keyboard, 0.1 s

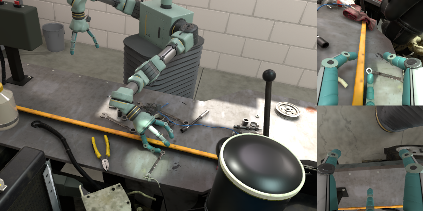R -348 676 1377, 0 100 0, 65 0 -76, 142, tips 0 -82 147, 71 41 147, -71 41 147. L 91 769 789, 77 50 -40, 7 -68 -73, 69, tips 0 43 145, 37 -22 146, -36 -20 145. Camera 796, 5 60 80, 100 -9 0

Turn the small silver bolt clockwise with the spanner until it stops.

L> d2 s1 z2
